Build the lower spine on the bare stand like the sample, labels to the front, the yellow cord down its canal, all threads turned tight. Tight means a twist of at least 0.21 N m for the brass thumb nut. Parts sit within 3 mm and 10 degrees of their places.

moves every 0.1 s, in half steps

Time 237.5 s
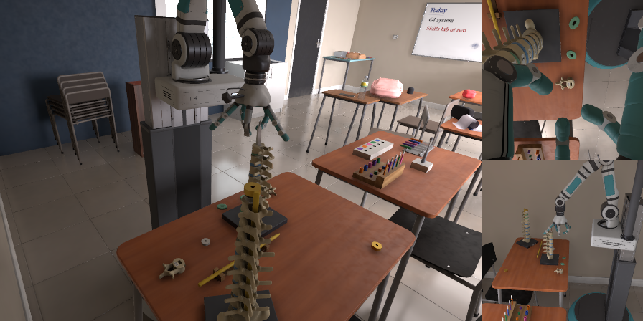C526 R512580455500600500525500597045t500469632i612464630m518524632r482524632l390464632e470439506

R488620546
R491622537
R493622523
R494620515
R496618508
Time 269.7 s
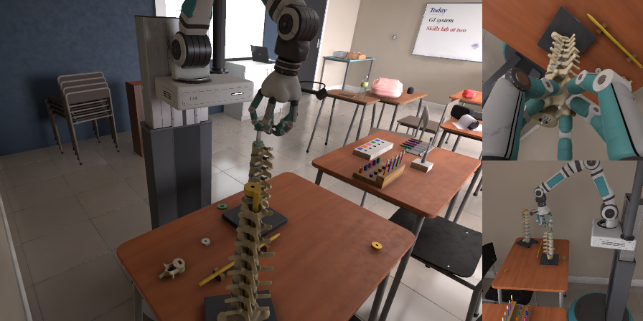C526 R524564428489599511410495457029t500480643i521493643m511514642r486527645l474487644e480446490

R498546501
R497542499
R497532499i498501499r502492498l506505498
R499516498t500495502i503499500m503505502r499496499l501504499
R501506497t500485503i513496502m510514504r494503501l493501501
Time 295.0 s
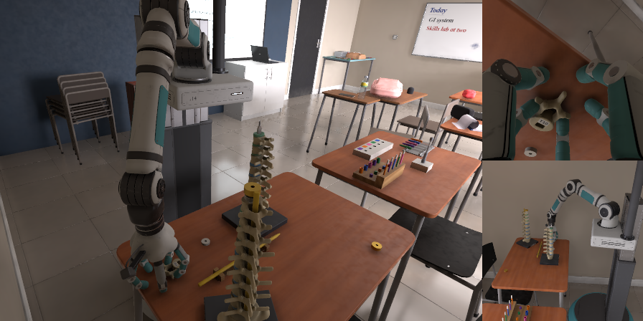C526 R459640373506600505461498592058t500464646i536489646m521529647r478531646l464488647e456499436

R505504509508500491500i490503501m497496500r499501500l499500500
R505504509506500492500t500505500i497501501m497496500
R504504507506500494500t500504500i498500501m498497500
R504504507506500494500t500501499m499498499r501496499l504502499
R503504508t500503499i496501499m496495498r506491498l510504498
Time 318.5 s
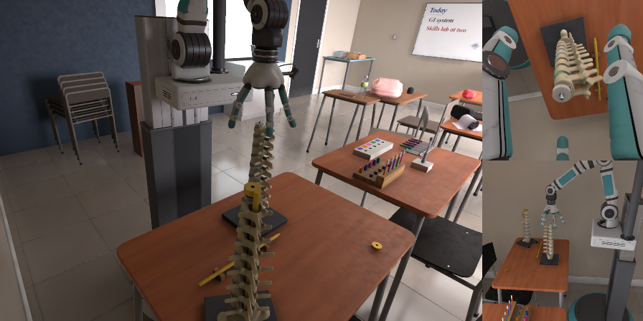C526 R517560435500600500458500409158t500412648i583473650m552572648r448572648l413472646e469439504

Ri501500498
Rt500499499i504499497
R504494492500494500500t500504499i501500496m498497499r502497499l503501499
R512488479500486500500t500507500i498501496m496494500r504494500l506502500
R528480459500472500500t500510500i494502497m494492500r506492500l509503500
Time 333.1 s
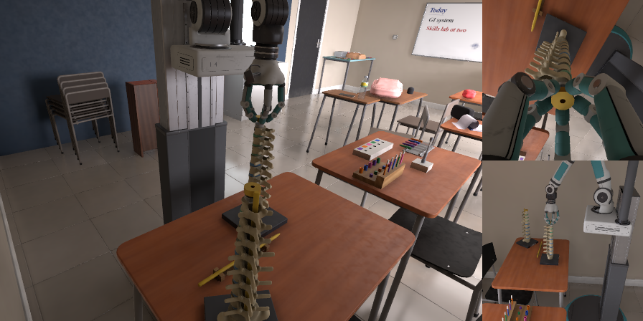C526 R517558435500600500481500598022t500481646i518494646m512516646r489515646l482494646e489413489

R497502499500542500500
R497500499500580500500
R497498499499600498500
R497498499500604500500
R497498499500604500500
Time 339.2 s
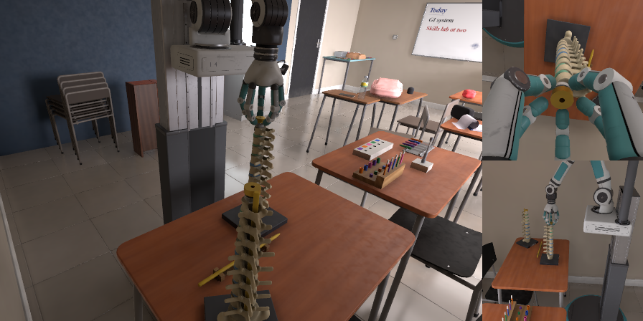C526 R516558435500600500505500400036t500474646i525491646m515521646r484521646l475492646e489413488

R496500501500394500500
R496500501500396500500
R498498501500396500500
R498498501500394500500
R498498501500394500500
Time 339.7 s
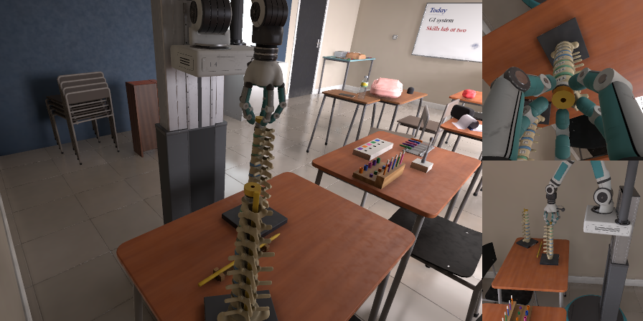C526 R516558435500600500586500448036t500474646i525491646m515521646r485521646l475492646e489413488

R498500501500396500500
R498500501500396500500
R497498503500394500500
R497498503500394500500
R498498501500396500500
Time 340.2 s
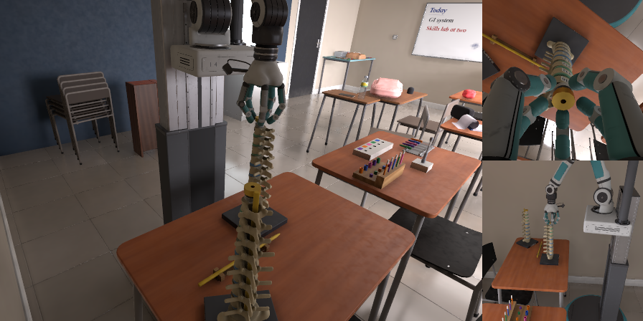C526 R516558435500600500591500542036t500474646i525491646m515521646r484521646l475492646e489413488

R498498501500396500500
R498498501500394500500i501500500
R498500501500394500500t500504500i498501500m498497500r502497500l503501500
R498500501500396500500i494502500m498496500r503496500l507502500
R496498501499418498500t500504500i491503500m497496500
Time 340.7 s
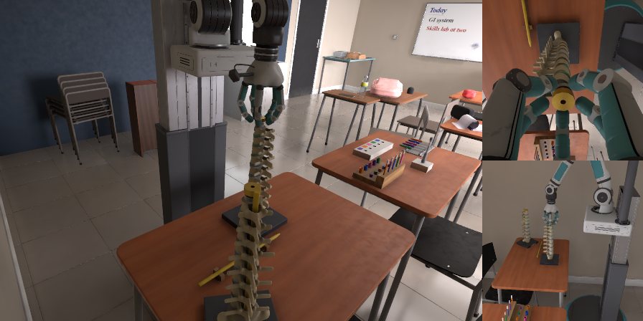C526 R517559435500600500516500599031t500477646i523492646m514519647r486519647l477492646e489413488

R496498501499460498500t500504500i496502500m497496500r503496500
R496498501500490500500t500504500i496502500m497496500r503496500l504502500
Ri500501500m499498500r502498500l501501500
R498500501500524500500t500502498i495502497m497496497r503496497l505502497
R498500501500566500500t500504497i491503495m494493495r506493495l510504495
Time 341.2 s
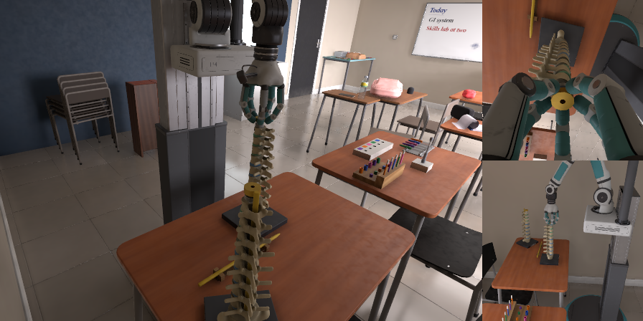C526 R516558435500600500504500600024t500481646i519494646m512516647r488517647l481493647e489413488

R498500501500596500500m494494495r504493495l508503495
R498498501500604500500t500504498m494494496r504493496l509503496
R498498501500604500500t500505497i491503495m493493495r505492495l510503495
R497498499500606500500t500506497i489504494m492492494r505491494l511504494
R497498499500606500500
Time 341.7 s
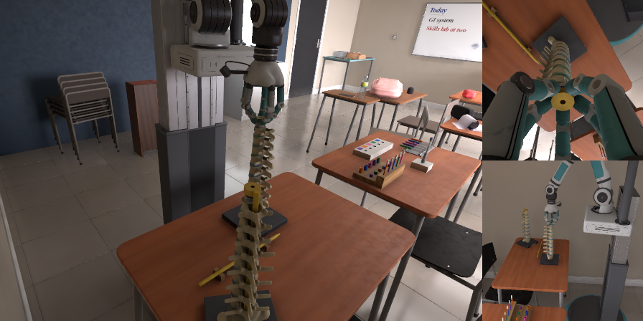C526 R516559435500600500583500556022t500481645i518494646m512515646r489516646l482494646e489413488

R497496499500606500500r505491495
R497496499500606500500
R497498499500606500500
R497496499498604501500m491493495
R497496499498604501500
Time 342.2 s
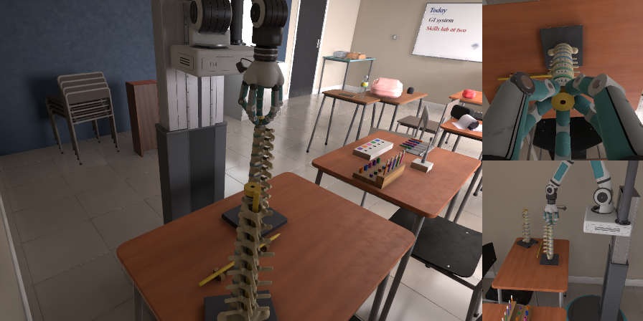C526 R516559435500600500593500462022t500481645i518494646m512515646r489516646l482494646e489413488

R497498499500606500500
R497498499500606500500
R497496499500606500500
R497496499499606498500
R497498497499606498500
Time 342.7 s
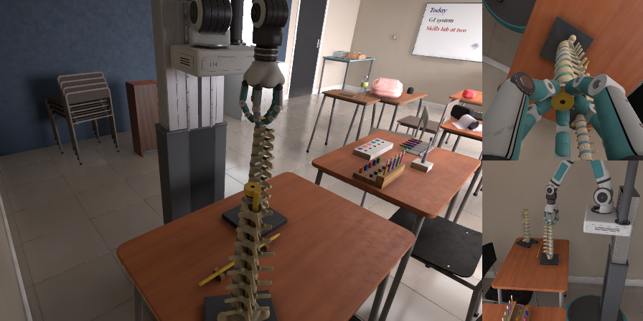C526 R517559435500600500520500402022t500481645i518494646m512515646r489516646l482493646e489413488

R497496499500604500500
R497496499500604500500
R496498499500606500500
R496496499500606500500
R496498499500606500500
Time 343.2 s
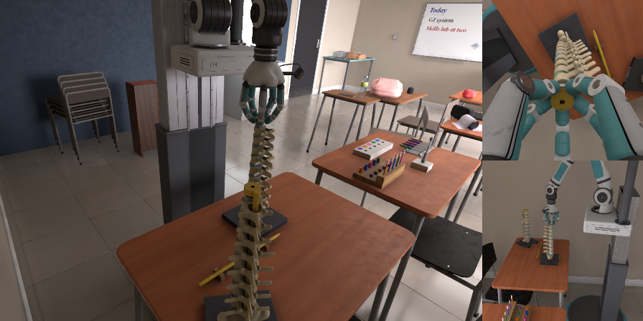C526 R517559435500600500430501429022t500481645i517494646m512515646r489515646l482493646e489413488

R496498499500606500500
R496496499500606500500
R496498499500604500500
R496498499500604500500
R496496501500606500500
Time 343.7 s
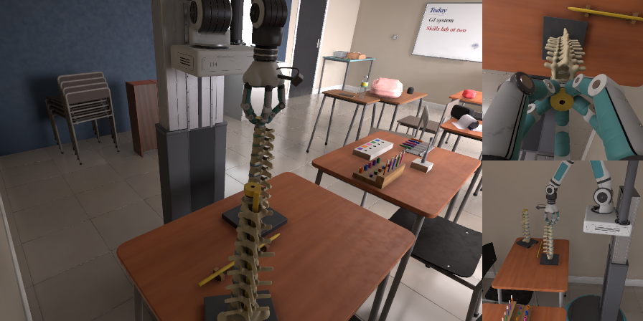C526 R517559435501600500402500518022t500481645i517495645m511515646r488515646l482493646e489413488

R496496501501606502500
R496498501501600502500
R498498501500566500500i489502494r506492495l511505494
hold
R498496501500504500500t500504498i491502496m493495496r505494496l509505495
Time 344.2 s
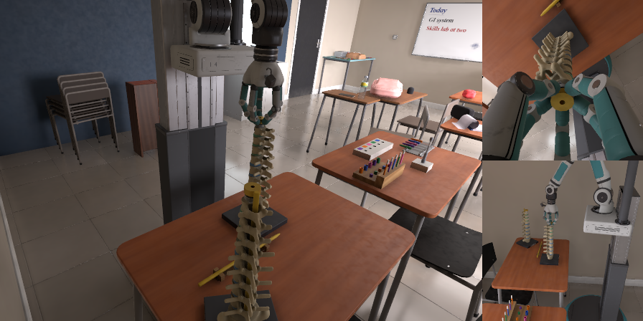C526 R516559435500600500436500577022t500481645i517494645m511515646r488516646l482493646e489414488

Rt500503499i493501497m494496497r503495497l507504496
hold
R496498501
hold
Rt500502499i496501498m497497498r502497498l505502498
Rt500501500i499500500m500499500r501500500l501500500
Rt500499500i501500500m500501500r500501500l499500500
Rm500501500
R498498501t500499500i501500500m500501500r499501500
Rt500499500i501499500m501501500l499500500
Rt500496500i504498500m503504500r497503500l496499500
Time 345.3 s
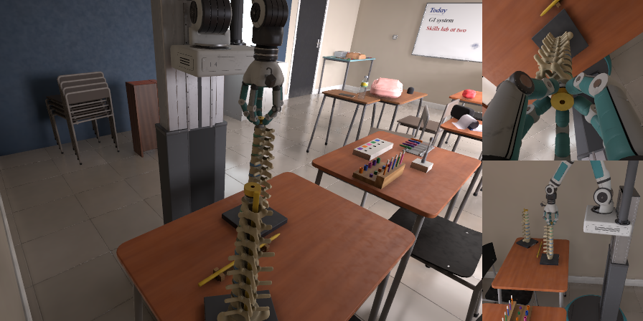C526 R516559435500600501436500577027t500479646i519494646m513517647r487518646l479493647e489413488

Rr498503500
Rt500496500i504499500
Ri503499500
Rl499500500
Rt500499500i502500500l499500500
R496498501500482500500t500499501r500501500
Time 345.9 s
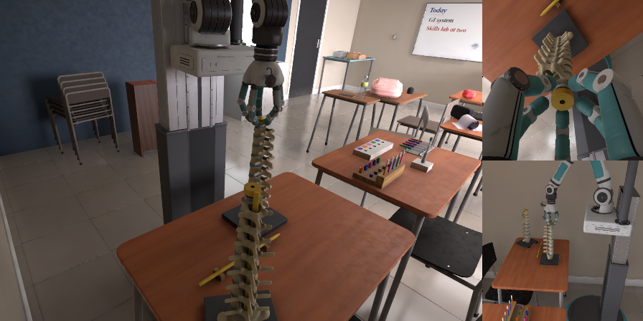C526 R516559435500600500436500577035t500475646i524492646m515521647r485521646l476492647e489413488

R496498501500440500500i501500501
R498500501499408498500
R498500501499396498500
R496498501500394500500
R498498501500394500500
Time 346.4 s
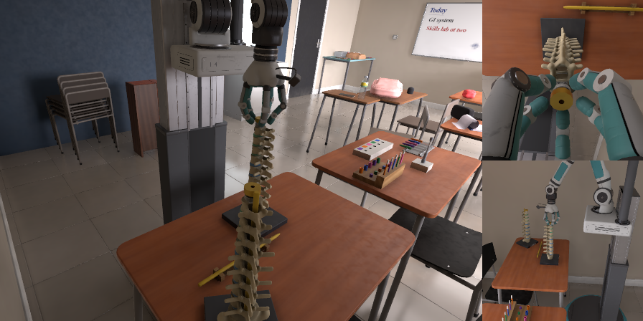C526 R516559435500600500400500509036t500474647i525492647m515521647r485521646l475492647e489413488

R498498501500396500500
R498498501500396500500
R498498501499394498500
R498500501499394498500
R496500501500396500500
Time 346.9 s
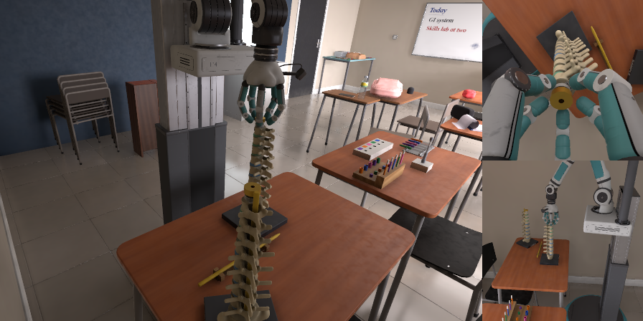C526 R517559435500600500437500422036t500474647i525492647m515521647r485521646l475492647e489413488

R496498501500396500500
R498498501500394500500
R498498501500394500500
R498498501500396500500
R498498501500396500500
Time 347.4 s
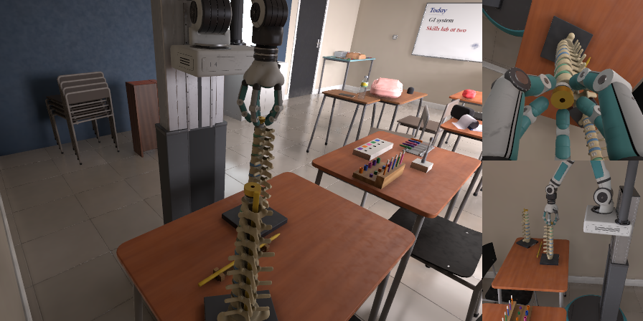C526 R516559435500600500529500404036t500474647i525492647m515521647r485521646l475492647e489413488

R496500501500394500500
R496500501500394500500
R498498501500396500500
R498498501500396500500
R498498501500394500500
